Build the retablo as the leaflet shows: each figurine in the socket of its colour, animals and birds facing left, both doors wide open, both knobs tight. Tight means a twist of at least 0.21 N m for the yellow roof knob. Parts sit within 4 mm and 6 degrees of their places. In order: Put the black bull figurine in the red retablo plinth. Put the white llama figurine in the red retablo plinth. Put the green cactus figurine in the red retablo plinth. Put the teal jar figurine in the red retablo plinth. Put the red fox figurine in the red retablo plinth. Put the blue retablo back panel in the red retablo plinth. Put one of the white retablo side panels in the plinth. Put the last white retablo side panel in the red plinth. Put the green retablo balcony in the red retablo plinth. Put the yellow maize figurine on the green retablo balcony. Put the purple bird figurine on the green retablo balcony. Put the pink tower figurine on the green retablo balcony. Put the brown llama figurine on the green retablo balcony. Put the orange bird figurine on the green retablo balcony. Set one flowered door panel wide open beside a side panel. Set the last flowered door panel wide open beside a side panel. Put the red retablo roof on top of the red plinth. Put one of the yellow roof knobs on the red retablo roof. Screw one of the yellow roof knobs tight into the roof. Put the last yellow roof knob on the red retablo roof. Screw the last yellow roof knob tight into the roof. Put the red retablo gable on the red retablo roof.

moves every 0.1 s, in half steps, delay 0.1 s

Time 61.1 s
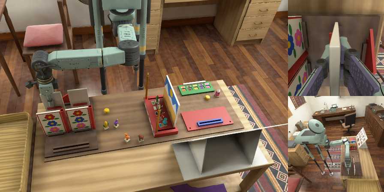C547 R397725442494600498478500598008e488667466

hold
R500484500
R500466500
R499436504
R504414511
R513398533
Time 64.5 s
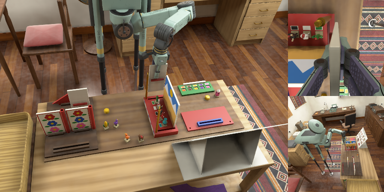C547 R521713483494600499478500598007e562668564

hold
hold
hold
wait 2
R499502496
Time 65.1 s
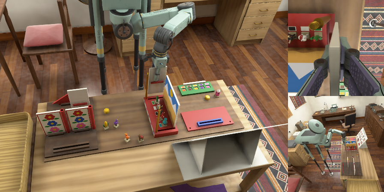C547 R521716483494600498478500598007e563669565

R500502494497502499500
R501502491
R501500489499500498500
R501502489
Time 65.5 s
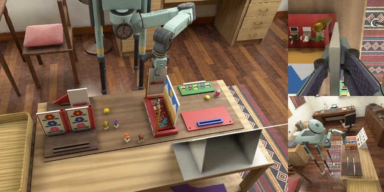C547 R521717481495600498479501598007e563669563

R501502489499500498500
R502502489499500498500
R502504489
R501506489501500497500
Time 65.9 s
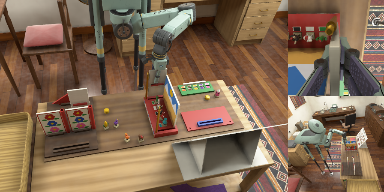C547 R522717479496600498479501598007e563669561

R499506490
R499506490
R500506494
R501508497
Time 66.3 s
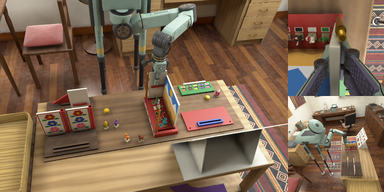C547 R522718477497600498479501598007e563668559

R500510500
R500510500
R500506500
R500504500499500503500
